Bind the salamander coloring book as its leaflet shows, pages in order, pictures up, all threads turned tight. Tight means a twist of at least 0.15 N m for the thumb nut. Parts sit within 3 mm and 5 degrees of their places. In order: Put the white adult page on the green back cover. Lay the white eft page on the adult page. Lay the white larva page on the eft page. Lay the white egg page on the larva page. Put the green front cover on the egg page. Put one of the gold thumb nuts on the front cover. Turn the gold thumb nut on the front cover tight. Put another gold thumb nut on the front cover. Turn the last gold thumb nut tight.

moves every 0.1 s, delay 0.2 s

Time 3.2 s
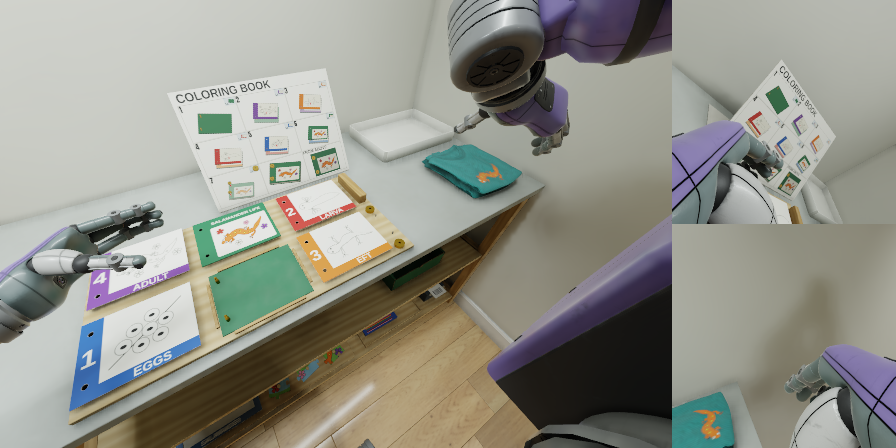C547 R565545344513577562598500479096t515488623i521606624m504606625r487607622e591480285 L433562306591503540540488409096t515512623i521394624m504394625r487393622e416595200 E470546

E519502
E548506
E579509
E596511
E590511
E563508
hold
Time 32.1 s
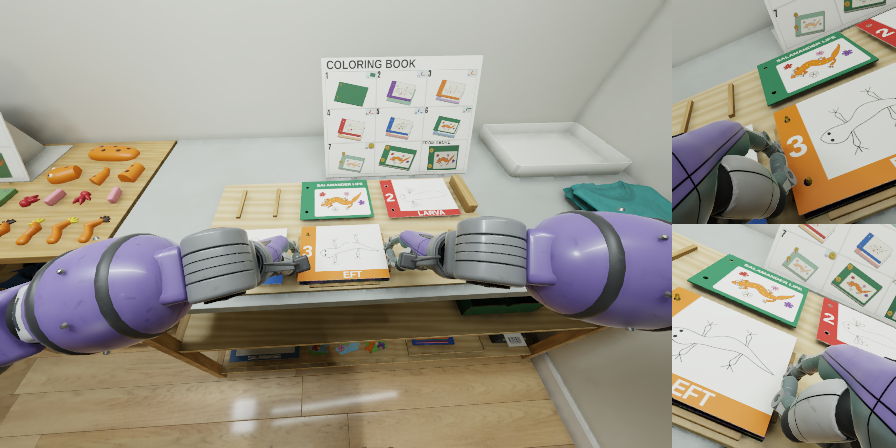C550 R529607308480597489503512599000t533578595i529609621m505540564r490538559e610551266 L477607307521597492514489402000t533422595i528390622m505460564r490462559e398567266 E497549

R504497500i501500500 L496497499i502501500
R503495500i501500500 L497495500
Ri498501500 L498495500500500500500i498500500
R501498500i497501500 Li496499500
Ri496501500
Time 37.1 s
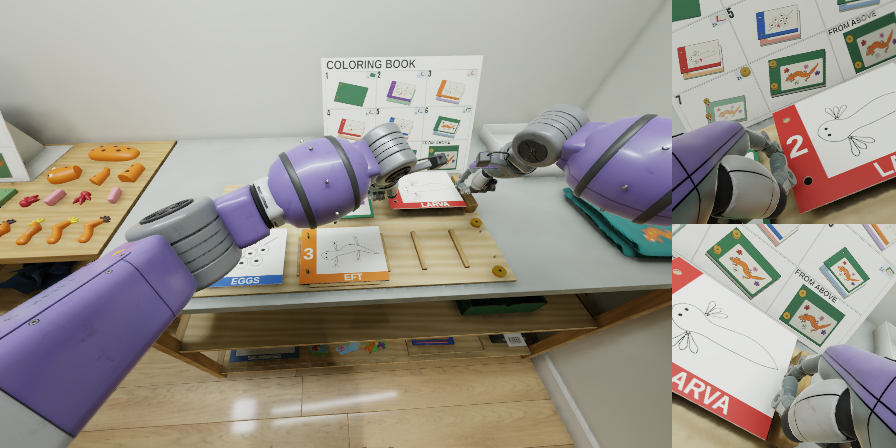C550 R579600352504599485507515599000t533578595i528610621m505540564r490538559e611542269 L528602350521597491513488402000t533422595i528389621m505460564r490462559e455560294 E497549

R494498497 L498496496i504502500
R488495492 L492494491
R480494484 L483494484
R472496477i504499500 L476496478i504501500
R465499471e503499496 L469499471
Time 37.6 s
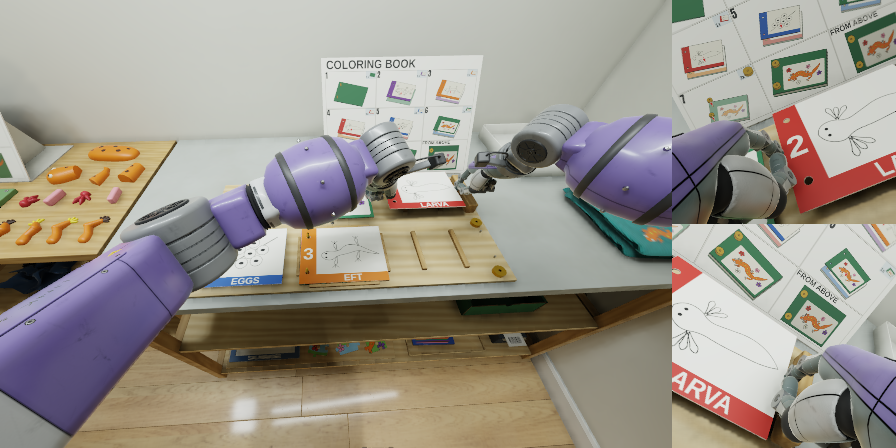C550 R578600351504599485507515599000t533578595i528610621m505540564r490538559e611542268 L527601349521597491513488402000t533422595i528390621m505460564r490462559e452560293 E497549

R460500467e501499499 L463500467i504501500
R456499464e499501502 L460500464
R456499463i504500499e496503505 L459499464e453505483
R456500463500498500500i504500499 L460499463i503501500e454503481
R455500463 L459499463i503500500e454501478
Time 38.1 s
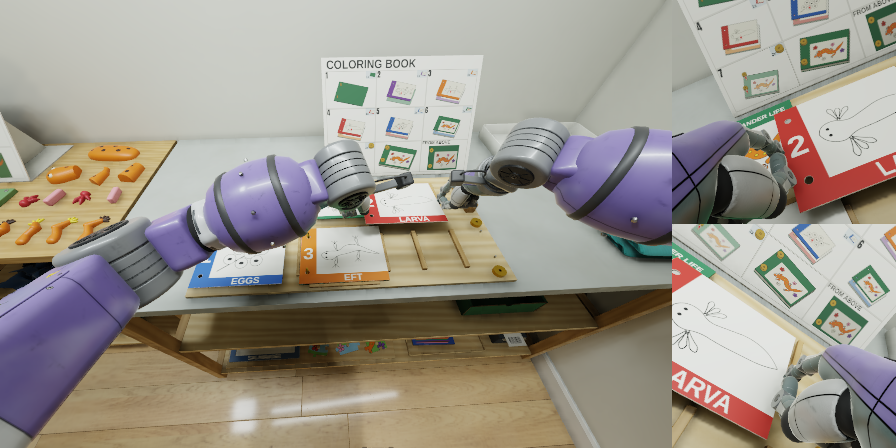C550 R561598336504599485507514599000t533578595i529609622m505540564r490538559e612541267 L510600335521597492514489402000t533422595i529391621m505460564r490462559e433565289 E497549

R456500464i504499500 L460500463499501500500e456501475
R457499464 L460499464e457498473
R461500466i504498501 L464500467i503502501e461496473
R465501470 L468501471i503502501
R474504479 L478503480i503501501
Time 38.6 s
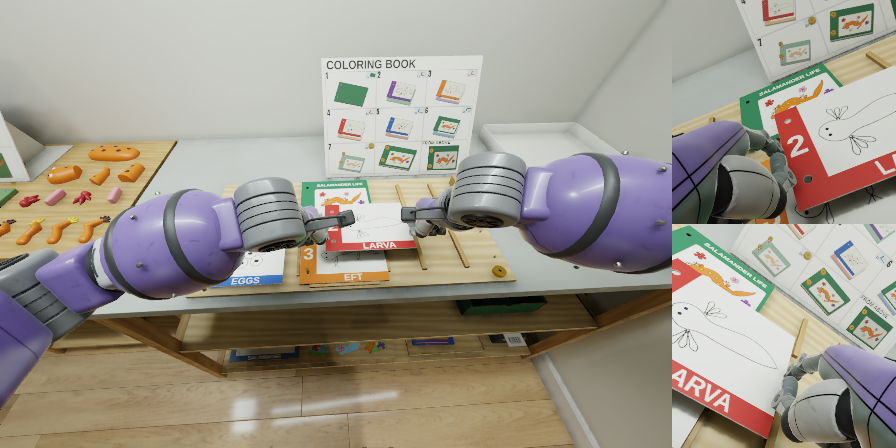C550 R540598319505599486507514599000t533578595i529609621m505540564r490538559e607545274 L489600317521597492514489402000t533422595i529390621m505460564r490462559e410566277 E497549

R483508486i503501500 L486507487
R491507493i503502499 L494507493
Li504500500
Ri503501499 Li504499499
R498500499i503501500
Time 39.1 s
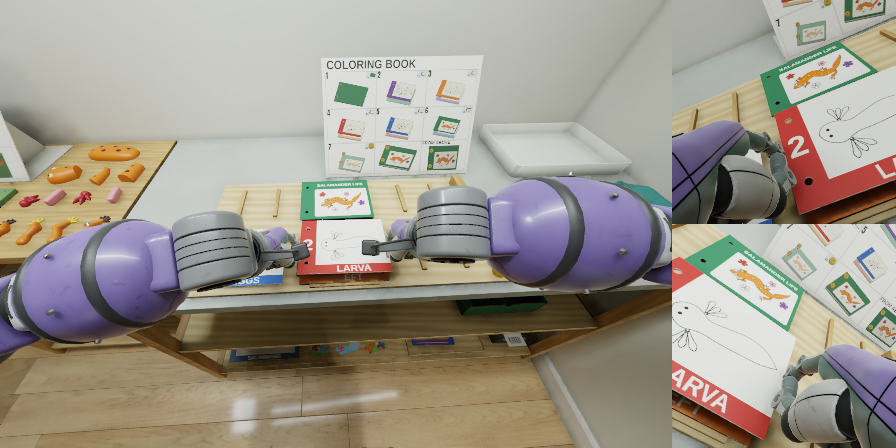C550 R529601309505599486507514599000t533578595i529609622m505540564r490538559e600551280 L478602307521597491514488402000t533422595i529391622m505460564r490462559e398565268 E497549

hold
Li503501500
hold
Ri503500500
R499501500500498501500 L502500499
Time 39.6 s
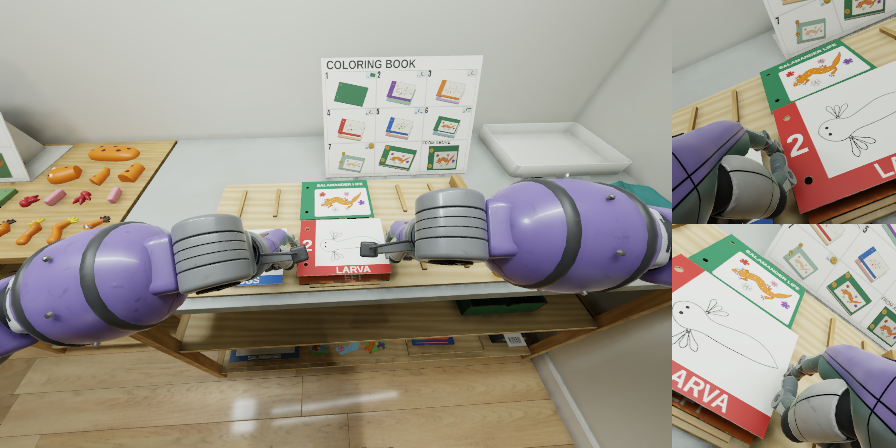C550 R528601309505599486507514599000t533578595i529611621m505540564r490538559e600551280 L477603307521597491514488402000t533422595i529389621m505460564r490462559e398565267 E497549

R499503500i503501499 L502502498500500499500i503501500
R499504500500498500500 L502504498i503502500
R499505500500498500500 L502505499
R499505500i503499500 L502504500
R499505500i503498500 L502505499i503502501
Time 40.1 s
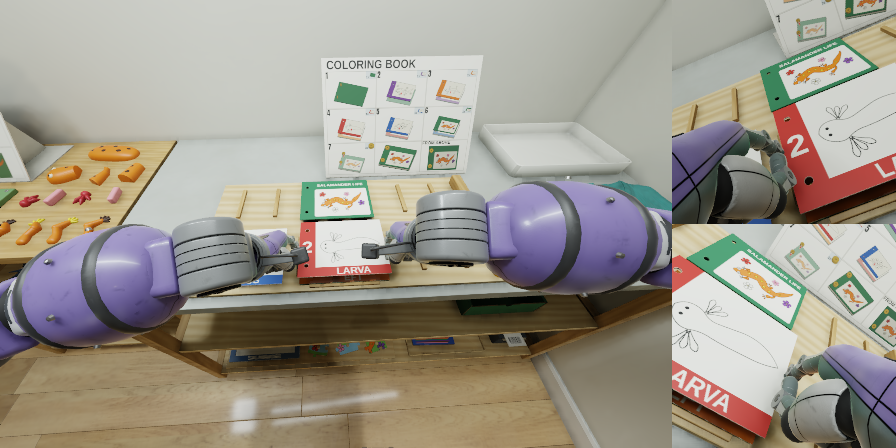C550 R528602309505599486506514599000t533578595i529611621m505540564r490538559e600551279 L478603307522597491515488402000t533422595i529390621m505460564r490462559e398566267 E497549

R499505500 L502505499501501500500
R498505500i503498500 L501505499
R498505499i503498501 L501504500i503500500
R499505499i504499501 L501504500
R501504500 L500503500
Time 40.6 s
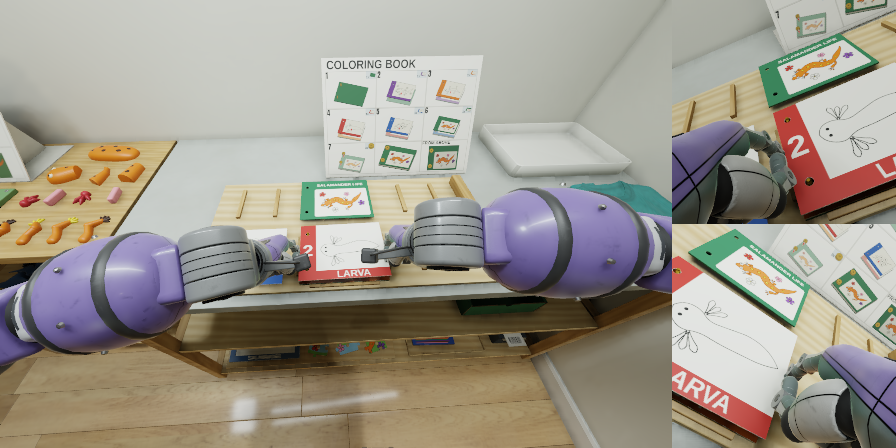C550 R529604309505599486506514599000t533578595i529610621m505540564r490538559e600552279 L478606307522597492515488402000t533422595i529391622m505460564r490462559e398567266 E497549

R503502500 L498502500i503500500
R504500500i503500500 L496500499i503500500
R505498500 L495499499
R504497501 L495497500
R503495501i498501500 L497495500i498500500
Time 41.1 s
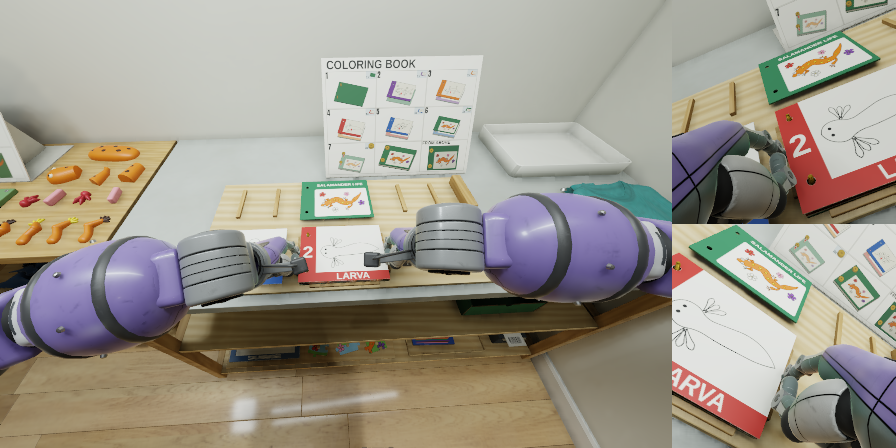C550 R529606309505599486505514599000t533578595i531609622m505540564r490538559e601553278 L477607307522597492515489402000t533422595i530391621m505460564r490462559e397567265 E497549

R502496500i497501500 L498495500
Li497500500
hold
R500500500
hold
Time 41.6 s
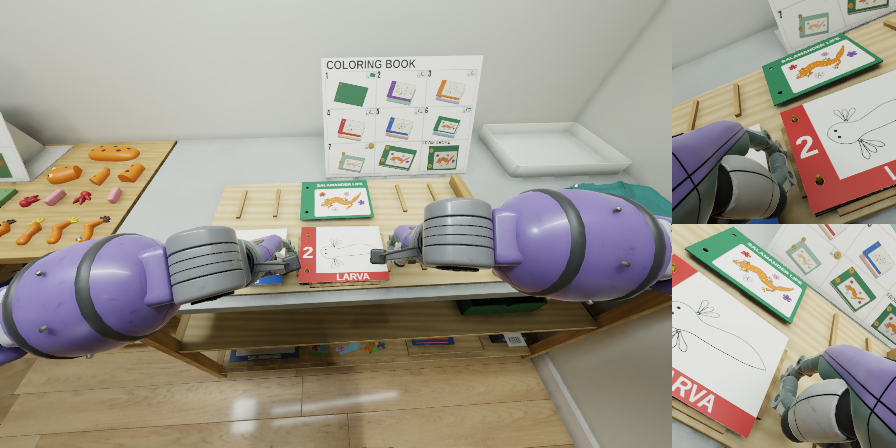C550 R531604309505599486505514599000t533578595i530610622m505540564r490538559e602551277 L475606306522597492514489402000t533422595i530391621m505460564r490462559e396566264 E497549

L503497501
L505494501
L509494502
L513497502
L514500502e513502512
L512502502
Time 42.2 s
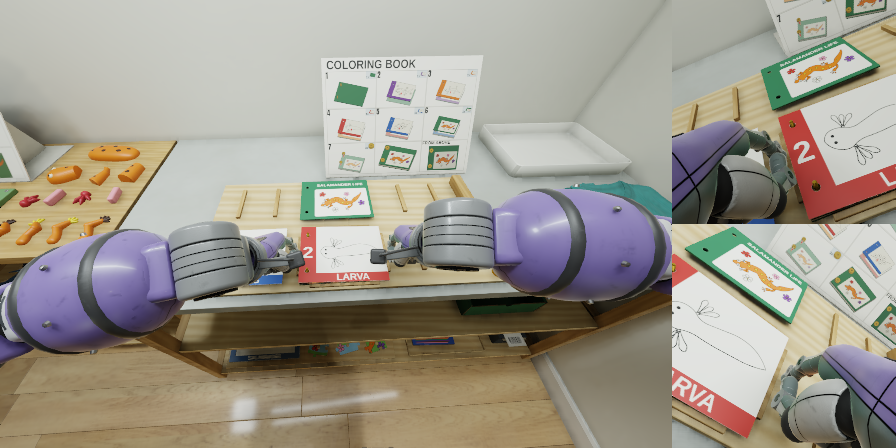C550 R531604309505599486505514599000t533578595i529610622m505540564r490538559e602551277 L477604307522597492514489402000t533422595i529391621m505460564r490462559e398566266 E497549

L507502501
R500500500
L501500500
hold
hold
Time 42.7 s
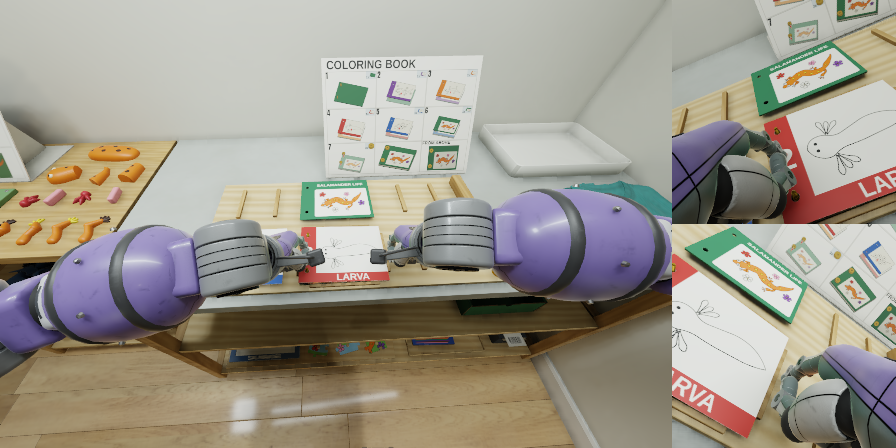C550 R531604309505599486505514599000t533578595i529610622m505540564r490538559e602551277 L482604307522597492514488402000t533422595i529391621m505460564r490462559e402568270 E497549

L499501501
L499502501
L499503500
L500504500i500499500
L500504500
L501503500
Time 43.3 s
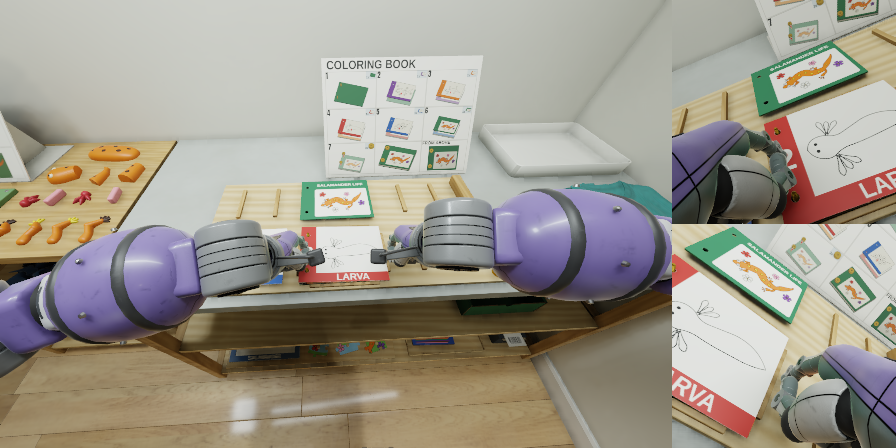C550 R531604309505599486505514599000t533578595i529610622m505540564r490538559e602551277 L482605308522597492514489402000t533422595i529391621m505460564r490462559e402568270 E497549

L500503499
L500503499
L500503500
L500502500
L500500500500500500500
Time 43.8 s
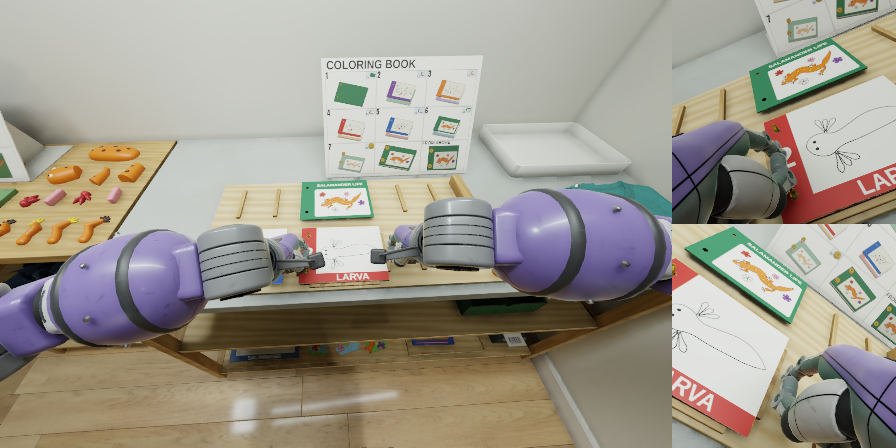C550 R531604309505599486505514599000t533578595i529610622m505540564r490538559e602551277 L482606308522597492514489402000t533422595i529389621m505460564r490462559e402568269 E497549

hold
hold
Li500501500
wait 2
L498496500499500500500i500501500
L495492500
L490492500
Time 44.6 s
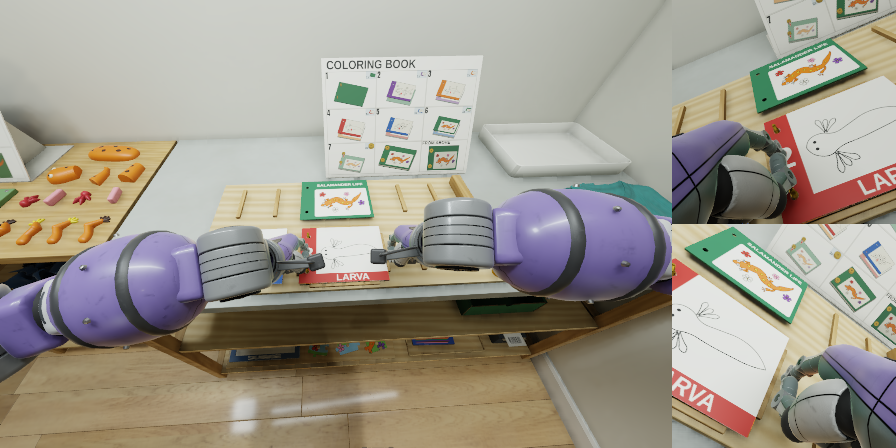C550 R531604309505599486505514599000t533578595i529610622m505540564r490538559e602551277 L482606308522597492514489402000t533422595i529390621m505460564r490462559e402569269 E497549

L486496499
L484499499
L486500499
L491500500
hold
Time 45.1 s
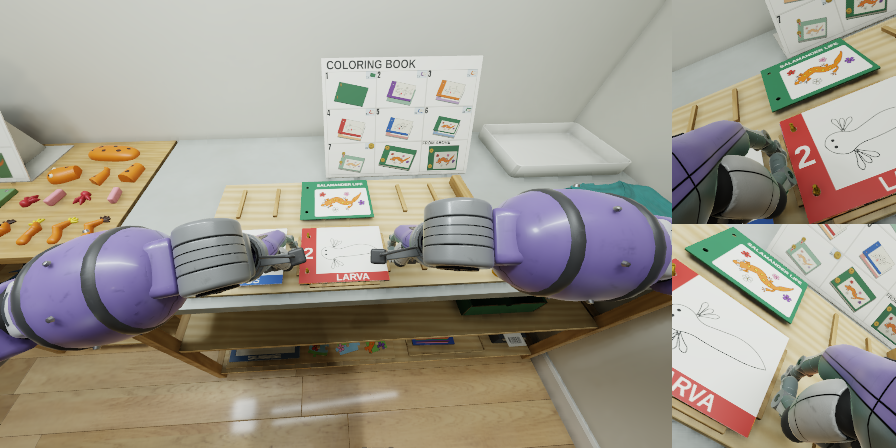C550 R531604309505599486504514599000t533578595i529610622m505540564r490538559e602551277 L476604307522597492514488402000t533422595i529391621m505460564r490462559e398566266 E497549

L500500500
hold
R500499500 L499499500
R497492500 L496494500
R493485500500500501500 L491488500
R481485499501500503500 L479489499
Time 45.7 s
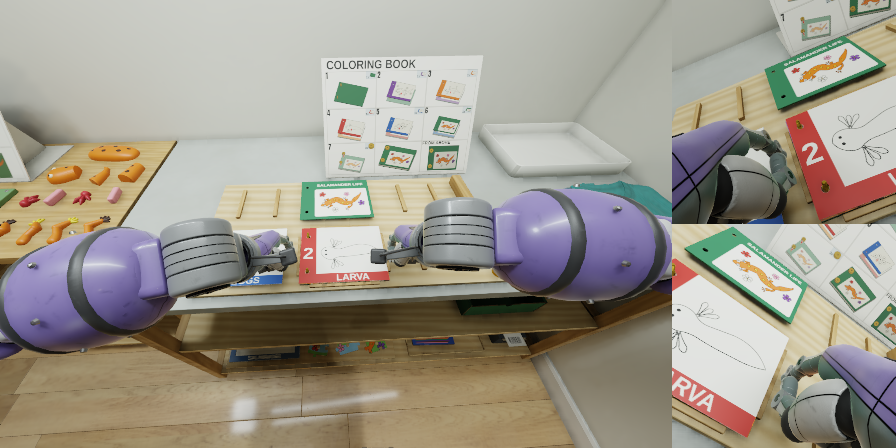C550 R531604309505599486505514599000t533578595i529610622m505540564r490538559e602551277 L474604307522597491514488402000t533422595i529391621m505460564r490462559e395565264 E497549

R467490498501500505500 L467493498
R455496498501501506500 L456497497
R450499499500501507500e462512525 L452499497e468469460
R446501498501501508500e458512523 L448500497e469464456
R447501498501500507500e458512520 L448499497500501500500
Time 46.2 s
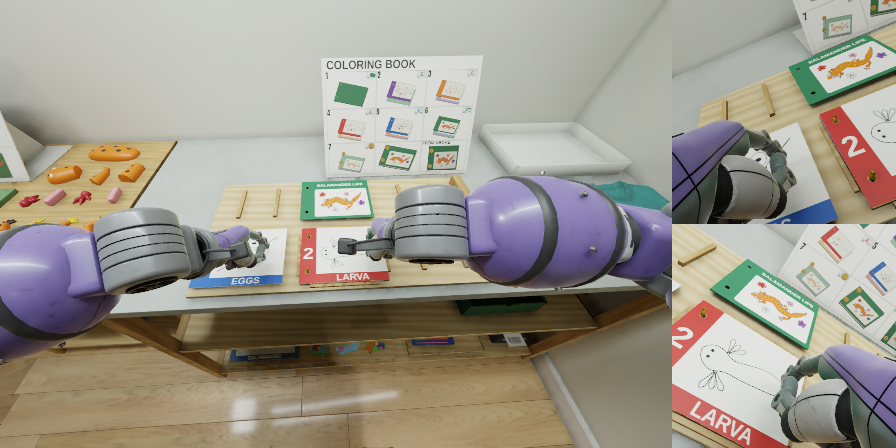C550 R519599309499599487504513599000t533578595i529610622m505540564r490538559e594554284 L462600307522597492514488402000t533422595i529391621m505460564r490462559e386557256 E497549

R447501497501500507500e457514516 L448499496
R448501498501500508500e457513512 L448499497
R454501498501501507500e463510509 L455500497
R460502499501501506500 L461501498
R470505499501500504500 L472505498
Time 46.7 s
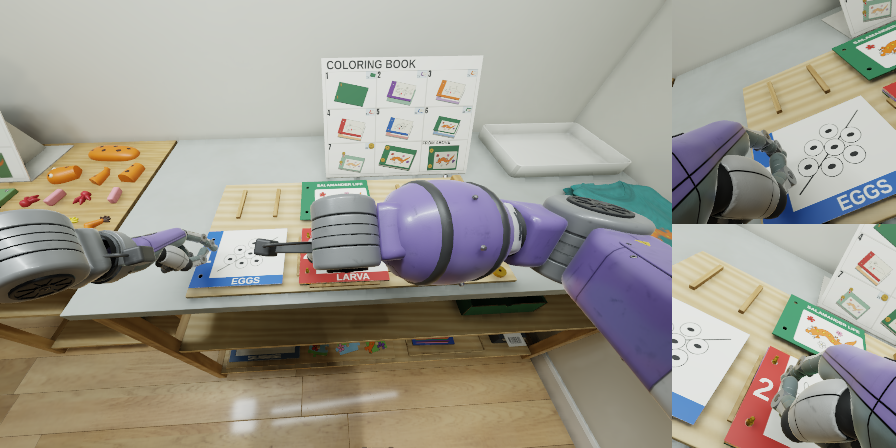C550 R489599308485598488503512599000t533578595i529610622m505540564r490538559e572560294 L433599305521597491513489402000t533422595i529391621m505460564r490462559e374539234 E497549

R481508499 L483507499
R492506500 L492505500500500501500
R498503500500500501500 L497502500
hold
R500500500
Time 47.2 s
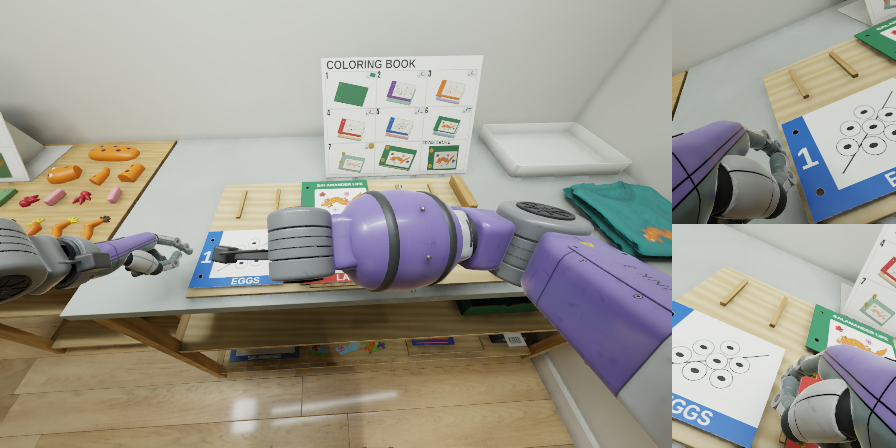C550 R477601308480597489503512599000t533578595i529610622m505540564r490538559e561563295 L423601305521597491513488402000t533422595i529391621m505460564r490462559e372532226 E497549

R500500500 L500501500
R499505499 L501505500
R499510498 L501510500499501500500
R499512498 L501513500
R500512499 L501513500
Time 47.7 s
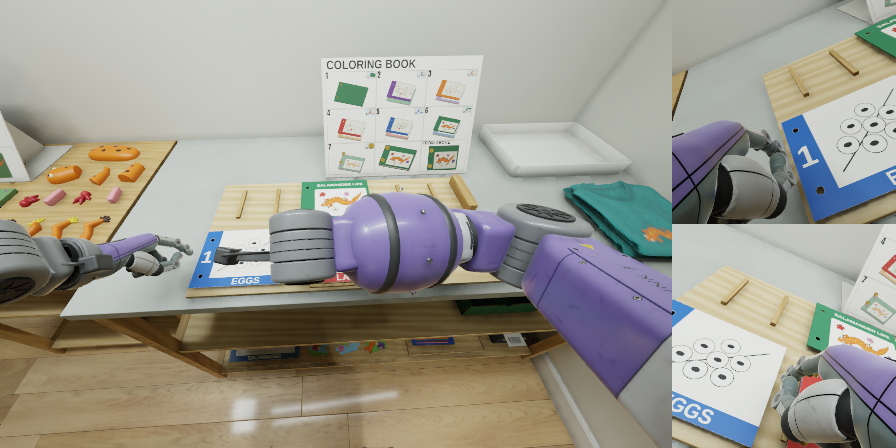C550 R477603307480597489503512599000t533578595i529610622m505540564r490538559e561564295 L423603305521597491513488402000t533422595i529391621m505460564r490462559e372533226 E497549

R500511500 L501511500
R500509500 L501509500
R498505500 L502505500
R496502500 L504502500
R495500500 L505500500
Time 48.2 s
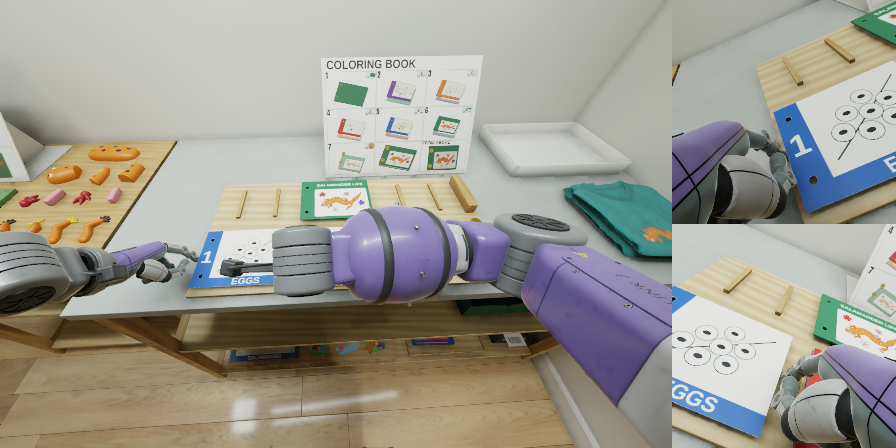C550 R477608307480597489503512599000t533578595i529610622m505540564r490538559e561567293 L423608305521597490512488402000t533422595i529391621m505460564r490462559e373535227 E497549

R495499500i500501499e495497502 L505500501
R497497500e496496503 L503497501
R498494500500500500500e498496503 L502495500i502501501
R499490499i503499500 L502490500500501499500i503501501
R499487499i503498500 L502487500
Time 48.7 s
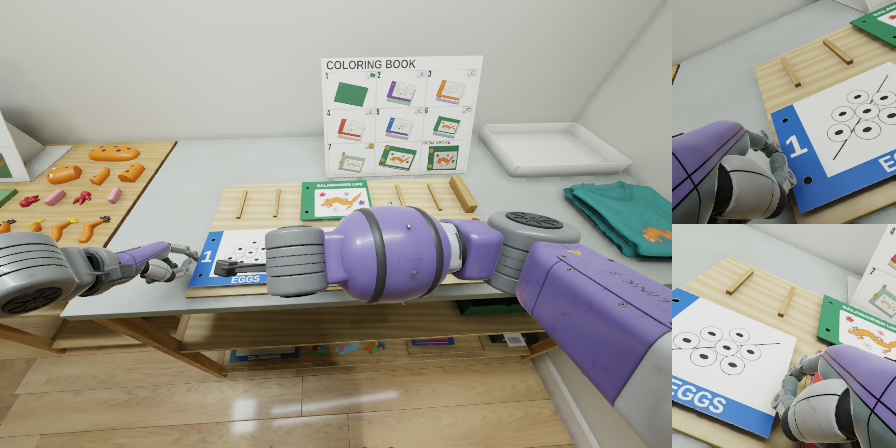C550 R475608307480597489504512599000t533578595i527611621m505540564r490538559e559566294 L425608305521597491513488402000t533422595i527390621m505460564r490462559e373536228 E497549

R499486499 L502486500i504500500
R499487500i504498501 L501488500
R499491500 L501492500i504500500
Ri504497501 L502496500i504500500
Ri504499500 Li504500500
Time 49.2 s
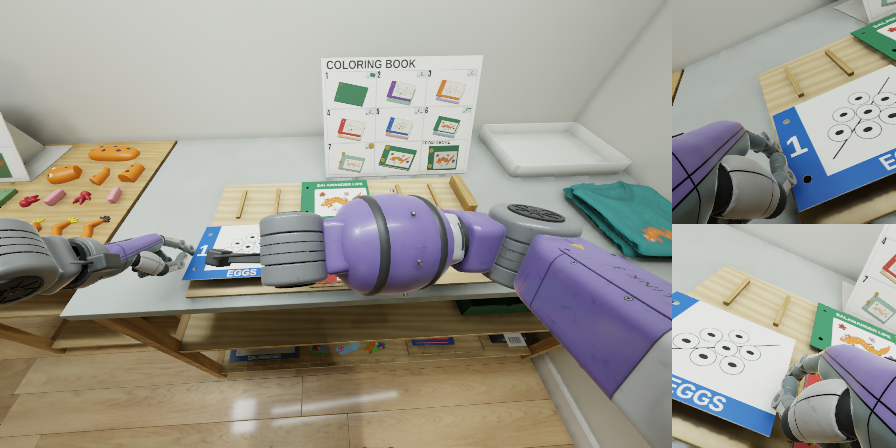C550 R475602307480597489504512599000t533578595i527610621m505540564r490538559e559564295 L425602305521597491513488402000t533422595i527390622m505460564r490462559e372534227 E497549

Ri504499500 Li505500500
Li505500499
hold
Ri505500500
Li504502500
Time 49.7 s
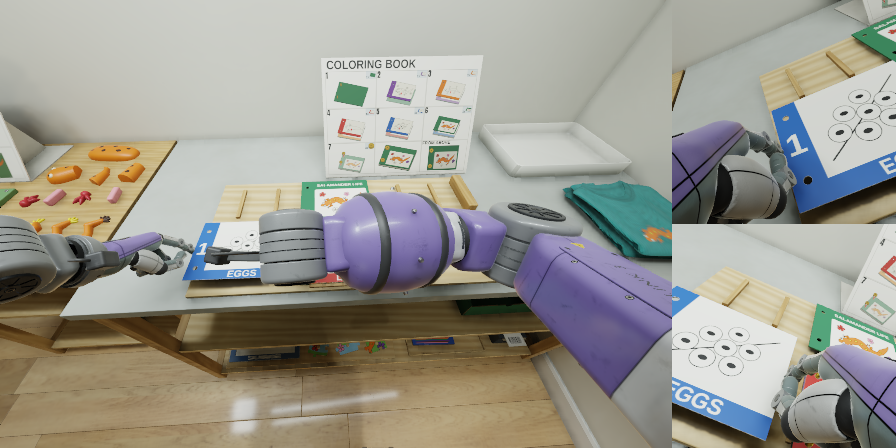C550 R476602307480597489505512599000t533578595i528609621m505540564r490538559e558564295 L425602305521597491513488402000t533422595i528389621m505460564r490462559e372534227 E497549

hold
Li505503501
Li505503501
hold
R502499499 L507499500
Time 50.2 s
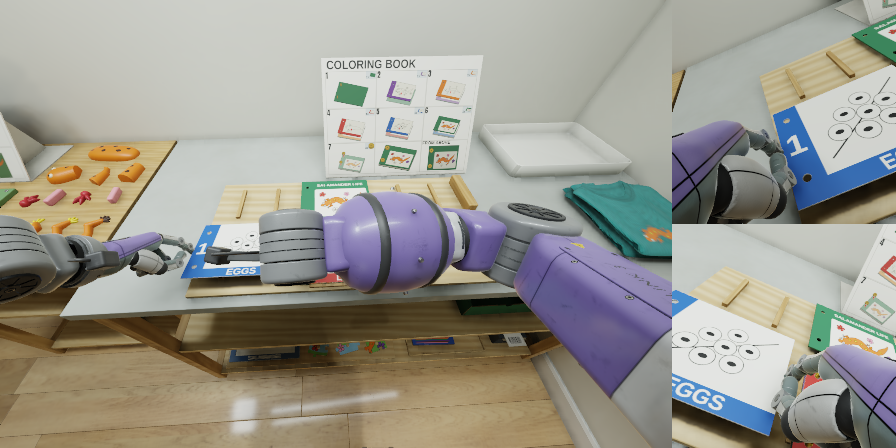C550 R476602307480597489505512599000t533578595i528610621m505540564r490538559e558564295 L425602305521597491513488402000t533422595i528390621m505460564r490462559e372534227 E497549

R510498500 L515498500
R521498500 L526497500
R531498501i505498501e534494494 L535498501
R538499502e543492490 L543499501
R546499502e551490485 L551499501500501500500
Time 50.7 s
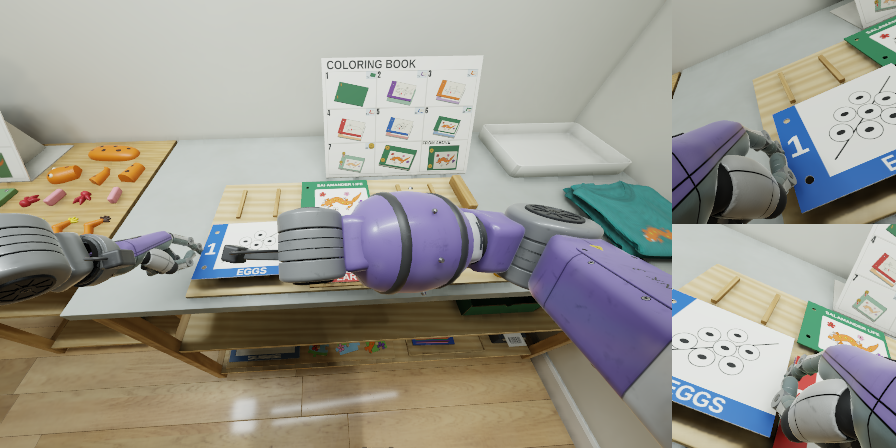C550 R482601307480597489505512599000t533578595i528610621m505540564r490538559e563564295 L431601305521597491513488402000t533422595i529392622m505460564r490462559e373536230 E497549

R550500502i505499500e555489479 L555499501i504500500
R552499502e556487474 L557499501e523534546
R552499502e555484470 L557499502
R551499502i504500500e552482466 L555499501i504500500
R545499502e544482466 L550499501
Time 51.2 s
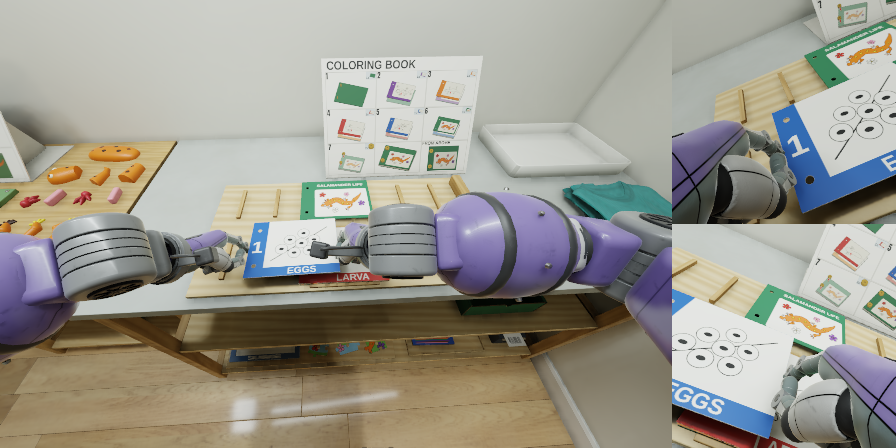C550 R506601309480597490505512599000t533578595i529610622m505540564r490538559e588559286 L455601306521597491514488402000t533422595i529391621m505460564r490462559e380552247 E497549

R540500501500497500500i504500500e537482467 L545500501i504500500
R528503500i504500499 L533503500
R518506500 L523506500
R508506500 L513506500
Ri504497501
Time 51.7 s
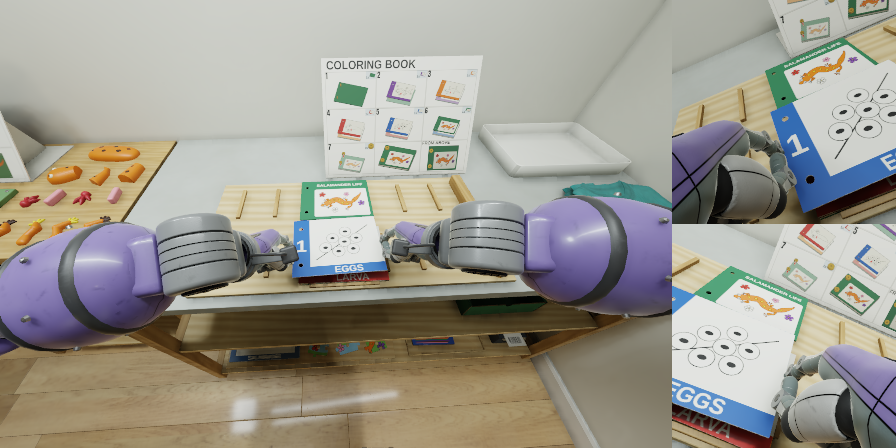C550 R527602309480597489504512599000t533578595i529612621m505540564r490538559e608551270 L476602306521597491514487402000t533422595i529390621m505460564r490462559e396564266 E497549

Ri504496501
Ri504495501
Li504500500
hold
hold
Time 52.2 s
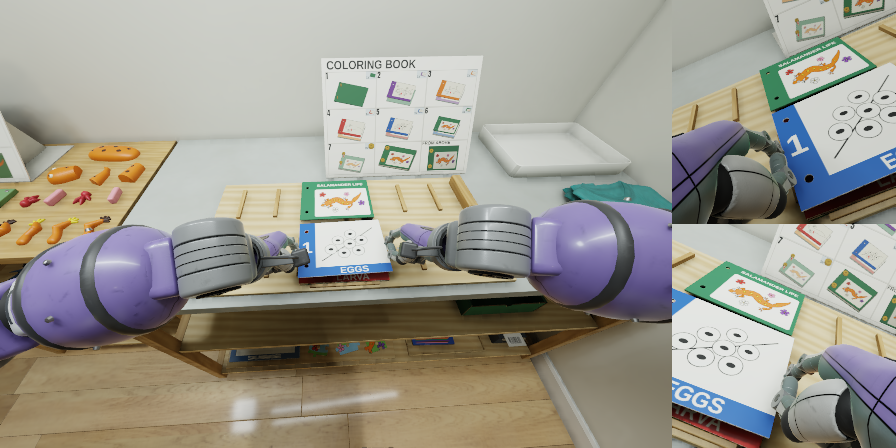C550 R529603310480597489504512599000t533578595i529609621m505540564r490538559e610550267 L478603306521597491514488402000t533422595i529390621m505460564r490462559e398566267 E497549

R497500498500499501500 L502500500
R497500497500501501500i504499501 L501501502500504499500
L501501503
R497501499500500500500 L501501502
R497502499i504499500 L502502500500503500500
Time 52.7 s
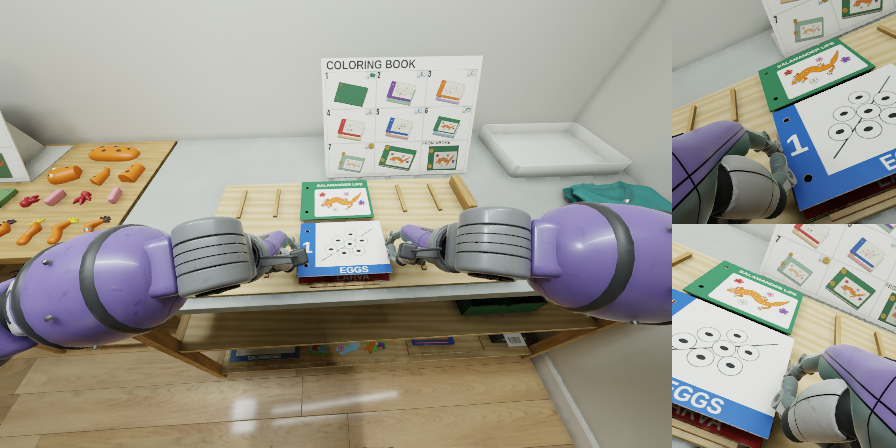C550 R528603309480597490506512599000t533578595i529609622m505540564r490538559e610551267 L477603307521597490513487402000t533422595i529389621m505460564r490462559e398566267 E497549

R497503499 L502504499
R497504499i504500500 L502505499
R498504499 L502504499
R498504499i504500500 L502504499
R498504499 L502504500
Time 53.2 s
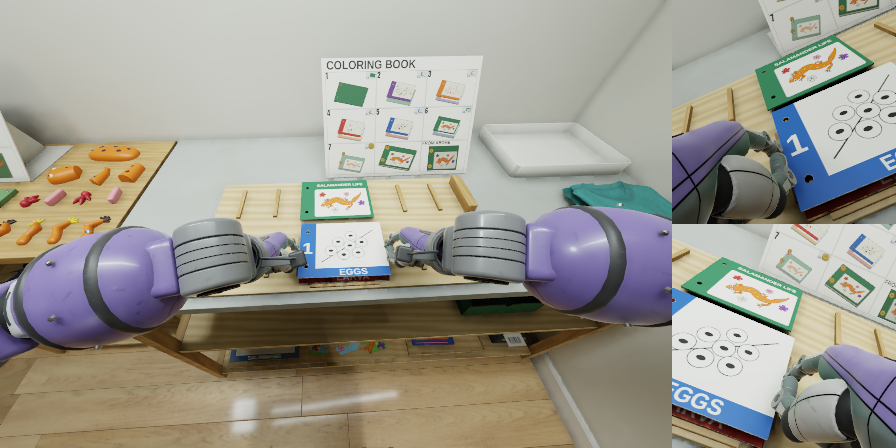C550 R528605309480597490507512599000t533578595i529609622m505540564r490538559e609552268 L477605307521597490511487401000t533422595i529389621m505460564r490462559e398566266 E497549

R497505500 L502505500i504501500
R497505500 L503505500
R499503500 L501504499
R502502499 L499502499i504502500
R504502500i504499500 L497502500
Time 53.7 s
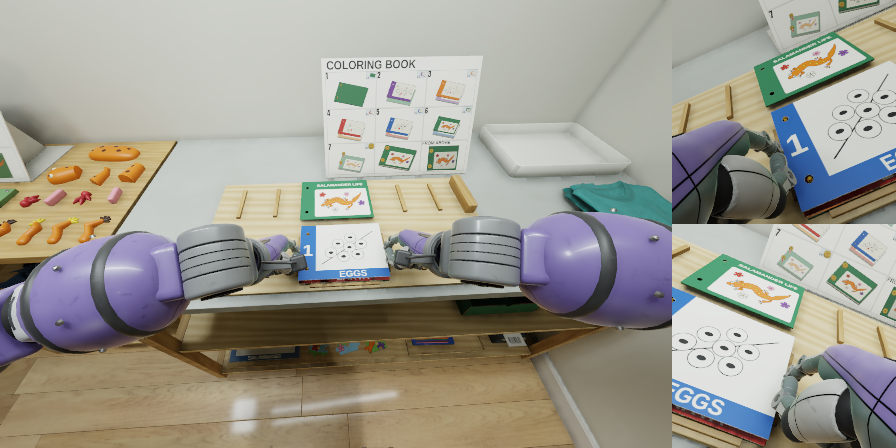C550 R528607309480597490507512599000t533578595i529610621m505540564r490538559e609553267 L477607307521597490511488401000t533422595i529389621m505460564r490462559e398567266 E497549

R504501500 L496500500
R504498500i501499500 L496498499i501502501
R503495500i501499500 L497496499i500502501
R502495500i498500500 L498495500i498500500
Ri497501500 L499497500500500500500i497499500
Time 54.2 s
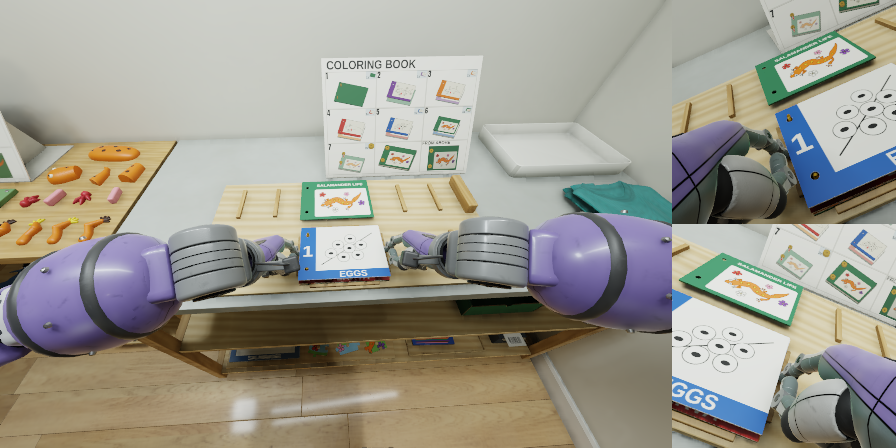C550 R530607309480597490506512599000t533578595i532609621m505540564r490538559e611552265 L475606307521597490510488401000t533422595i532391621m505460564r490462559e396566264 E497549

hold
Ri498500500
Ri499500500
R500494502 L500495502
R500486504 L500487504
R499483514 L499484514
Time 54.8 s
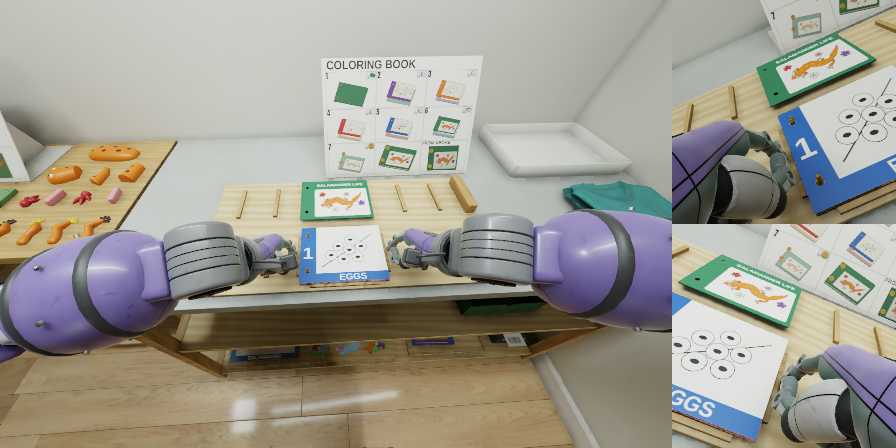C550 R530606309480597489505512599000t533578595i529610621m505540564r490538559e611551265 L475605307521597490510487401000t533422595i529390622m505460564r490462559e395565264 E497549

R498488526500499500500 L498488527500499500500e504490513
R496493540e491496517 L497494540
R496497549e486497521 L497497549
R496499553500499500500 L497499552
R496499555 L496499554501499500500
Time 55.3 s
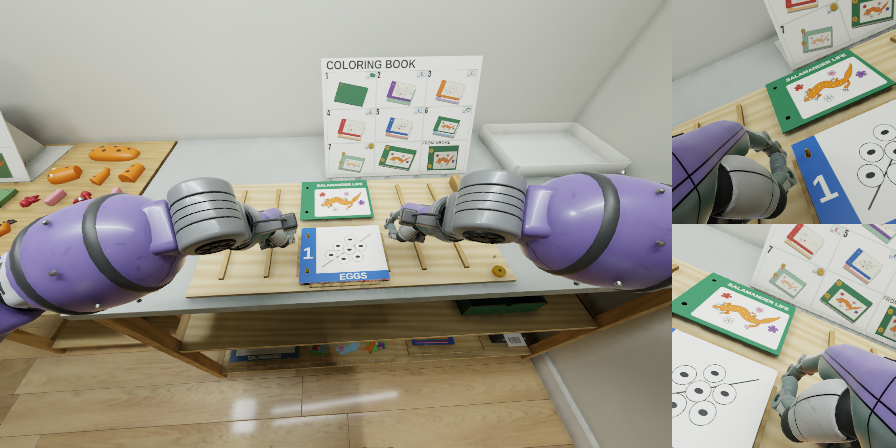C550 R530600319480597489505512599000t533578595i529610621m505540564r490538559e609549270 L474600317521597490511487401000t533422595i529390622m505460564r490462559e397562269 E497549

R496499549501499501500 L496500548
R497500543 L497501542501499500500
R498503534 L498503534
R498506523 L499507523501499500500
R499506513 L499507513
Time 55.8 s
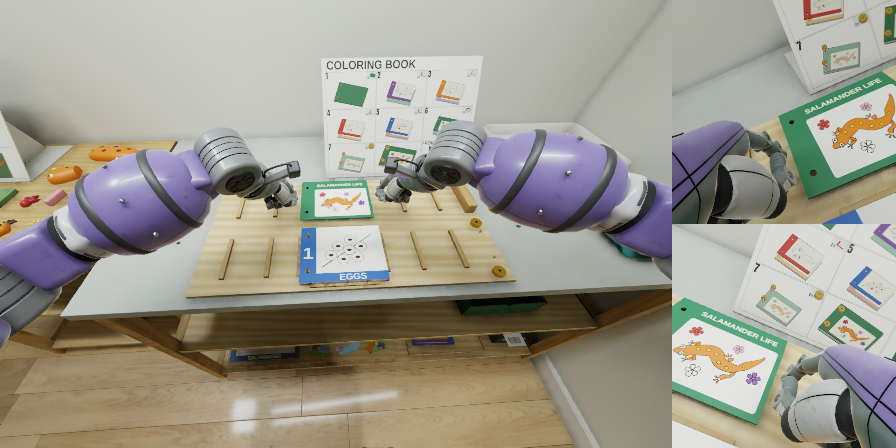C550 R528599345479597488503512599000t533578595i529610621m505540564r490538559e599550281 L473600342521597490512487402000t533422595i529390622m505460564r490462559e405560277 E497549

hold
R500501501
hold
hold
R500504499 L500503500
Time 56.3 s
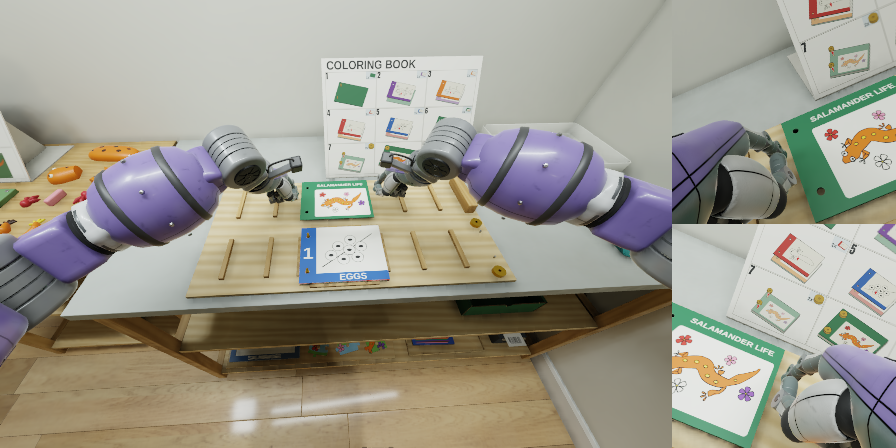C550 R527601351479597489503512599000t533578595i529610621m505540564r490538559e596551284 L473602349521597491513488402000t533422595i529390622m505460564r490462559e408561279 E497549

R499508498e500500500 L500507500
R499512498500500499500 L501511500
R499512499 L501512500e500502499
R499513499 L501511499
R500510500 L500509500
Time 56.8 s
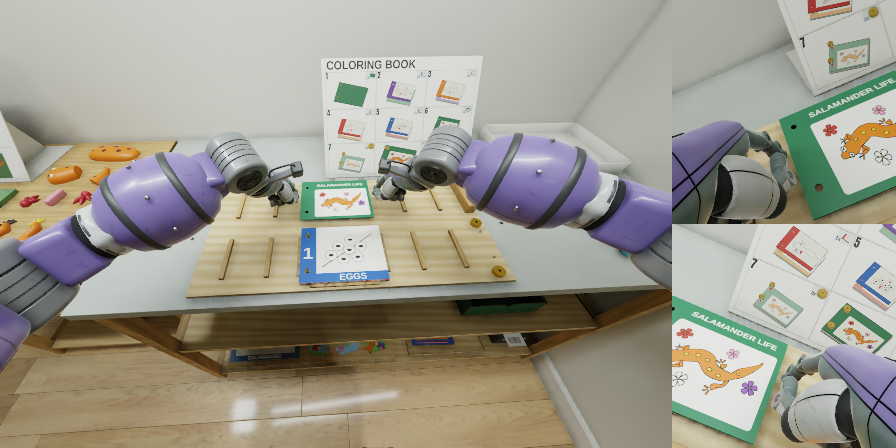C550 R527605351480597489503512599000t533578595i529610621m505540564r490538559e596551284 L473605348521597491513488402000t533422595i529390622m505460564r490462559e408562279 E497549

R499506500 L501506500
R497503500 L503503500
R496501500 L505500500
R496500500 L505500500
R496498500 L504498501
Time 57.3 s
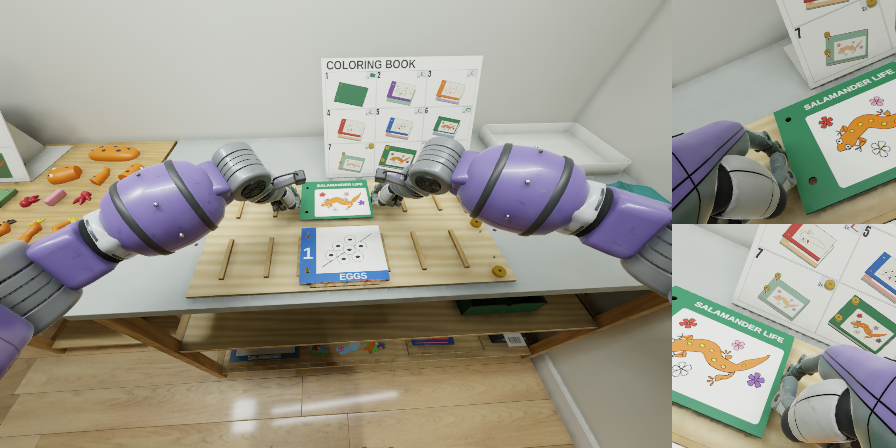C550 R526608350480597489503511599000t533578595i529610621m505540564r490538559e595553283 L474608348521597491513488402000t533422595i529390622m505460564r490462559e409563279 E497549

R497496500 L503496500
R498492500 L502492500
R498488499 L501488500
R498486500i503500500 L501487500i503500499
R499487500 L501487500
